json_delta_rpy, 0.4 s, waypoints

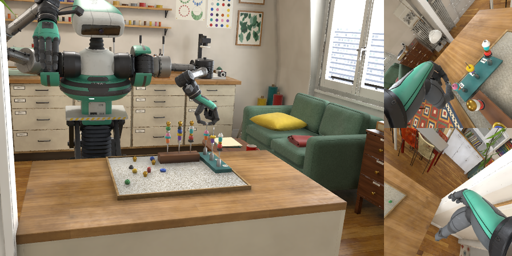R 575 -176 424, 0 0 -100, 100 0 0, 96, tips 15 -12 123, 21 106 124, 4 106 125, -13 107 122, -28 104 102. L 389 429 155, 0 0 -100, -27 -96 0, 2, tips 18 -34 106, 18 -57 108, 7 -44 64, -10 -42 57, -22 -41 52. Base. Camera 1923 -144 563, -92 30 -25, 30 95 5

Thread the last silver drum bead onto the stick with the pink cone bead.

{"right": {"position": {"x": 0.0, "y": -0.1, "z": 0.0}, "rotation": {"roll": 0.0, "pitch": 0.1, "yaw": 0.0}}, "left": {"position": {"x": -0.5, "y": -0.4, "z": -19.1}, "grip": 0.00, "thumb": {"thumb_x": 0.0, "thumb_y": -2.0, "thumb_z": -1.0}, "index": {"index_x": 1.0, "index_y": 3.3, "index_z": -1.4}, "middle": {"middle_x": 0.0, "middle_y": 0.0, "middle_z": -0.1}, "ring": {"ring_x": -0.2, "ring_y": -0.2, "ring_z": -0.4}, "little": {"little_x": 0.5, "little_y": 0.0, "little_z": 0.1}}}
